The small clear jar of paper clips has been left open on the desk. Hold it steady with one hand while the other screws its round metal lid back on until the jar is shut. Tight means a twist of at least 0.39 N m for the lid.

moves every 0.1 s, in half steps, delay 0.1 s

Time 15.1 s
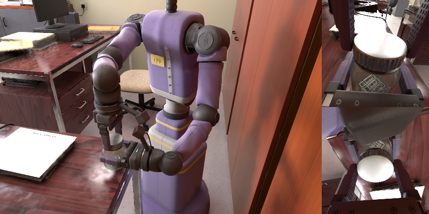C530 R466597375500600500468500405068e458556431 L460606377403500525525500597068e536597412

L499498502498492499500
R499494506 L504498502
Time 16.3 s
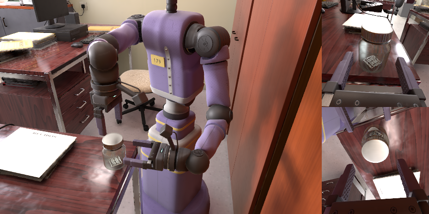C530 R466583375500600500465500406068e455544430 L478603373402500521521500598068e549597414

hold
hold
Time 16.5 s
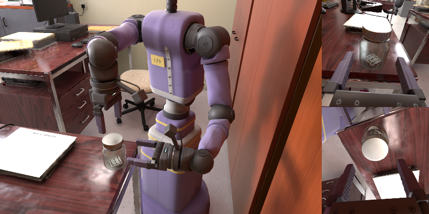C530 R465582375500600500465500406068e455544430 L479603372402500521521500598068e549597414

R502498505
hold
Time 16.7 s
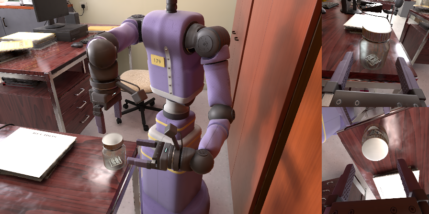C530 R466582375500600500465500406068e455544430 L479603372402500521521500598068e549597414

hold
hold
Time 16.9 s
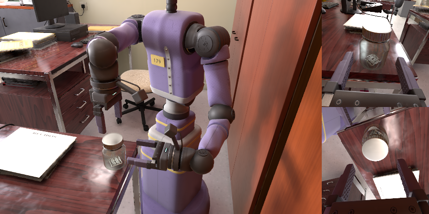C530 R466582375500600500465500406068e455544430 L479603372402500521521500598068e549597414

hold
hold
